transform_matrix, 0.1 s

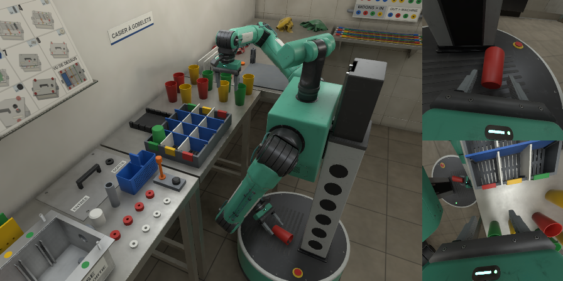R 411 -65 1007, -1 0 -100, 100 5 -1, 74. L 79 43 307, -83 29 -48, 32 95 0, 70. Base. Camera -105 993 1618, 40 -68 -61, -88 -48 -4
right matrix: -0.048 0.999 -0.005 0.411 0.999 0.048 0.001 -0.065 0.002 -0.005 -1.000 1.007; gripper: 0.074
left matrix: -0.455 0.325 -0.829 0.079 0.155 0.946 0.285 0.043 0.877 0.001 -0.481 0.307; gripper: 0.070
base: 0.000 0.000 0.000

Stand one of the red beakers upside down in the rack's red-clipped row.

right matrix: -0.048 0.999 -0.004 0.412 0.999 0.048 0.001 -0.065 0.001 -0.004 -1.000 1.007
left matrix: -0.458 0.325 -0.827 0.078 0.157 0.946 0.285 0.044 0.875 0.001 -0.485 0.293
